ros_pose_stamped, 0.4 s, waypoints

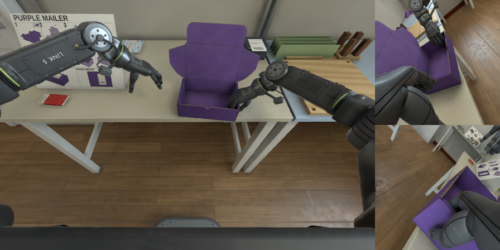R 551 -200 853, 0 2 -100, -3 100 2, 4, tips 13 36 103, 17 54 106, 4 52 104, -11 50 102, -23 49 92. L 548 146 980, -1 6 -100, -29 95 6, 81, tips 13 10 103, 17 -88 104, 3 -89 105, -10 -89 102, -24 -87 86. Base. Head 0 55. Camera 126 1 1373, 56 0 -83, 0 -100 0
right_pose: {position: {x: 0.5514, y: -0.1995, z: 0.8526}, orientation: {x: 0.014, y: -1.000, z: -0.012, w: 0.002}}
right_gripper: {position: 0.0040}
right_thumb: {thumb_x: 0.0129, thumb_y: 0.0360, thumb_z: 0.1029}
right_index: {index_x: 0.0171, index_y: 0.0535, index_z: 0.1055}
right_middle: {middle_x: 0.0038, middle_y: 0.0518, middle_z: 0.1043}
right_ring: {ring_x: -0.0106, ring_y: 0.0504, ring_z: 0.1016}
right_little: {little_x: -0.0235, little_y: 0.0493, little_z: 0.0919}
left_pose: {position: {x: 0.5479, y: 0.1457, z: 0.9800}, orientation: {x: 0.148, y: -0.989, z: -0.029, w: 0.003}}
left_gripper: {position: 0.0806}
left_thumb: {thumb_x: 0.0126, thumb_y: 0.0104, thumb_z: 0.1033}
left_index: {index_x: 0.0175, index_y: -0.0884, index_z: 0.1044}
left_middle: {middle_x: 0.0029, middle_y: -0.0885, middle_z: 0.1054}
left_ring: {ring_x: -0.0104, ring_y: -0.0893, ring_z: 0.1021}
left_little: {little_x: -0.0235, little_y: -0.0867, little_z: 0.0865}
base: {forward: 0.0000, left: 0.0000, turn_left: 0.000}
head: {pan: 0.003, tilt: 0.968}

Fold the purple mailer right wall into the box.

right_pose: {position: {x: 0.5726, y: -0.2728, z: 0.8518}, orientation: {x: -0.019, y: -1.000, z: -0.009, w: 0.000}}
right_gripper: {position: 0.0000}
right_thumb: {thumb_x: 0.0153, thumb_y: 0.0575, thumb_z: 0.0914}
right_index: {index_x: 0.0169, index_y: 0.0419, index_z: 0.1018}
right_middle: {middle_x: 0.0038, middle_y: 0.0433, middle_z: 0.1003}
right_ring: {ring_x: -0.0102, ring_y: 0.0473, ring_z: 0.1007}
right_little: {little_x: -0.0234, little_y: 0.0492, little_z: 0.0919}
left_pose: {position: {x: 0.5480, y: 0.1475, z: 0.9798}, orientation: {x: 0.148, y: -0.988, z: -0.032, w: 0.006}}
left_thumb: {thumb_x: 0.0129, thumb_y: 0.0096, thumb_z: 0.1036}
left_index: {index_x: 0.0175, index_y: -0.0879, index_z: 0.1045}
left_middle: {middle_x: 0.0030, middle_y: -0.0884, middle_z: 0.1051}
left_ring: {ring_x: -0.0104, ring_y: -0.0899, ring_z: 0.1022}
left_little: {little_x: -0.0238, little_y: -0.0869, little_z: 0.0858}
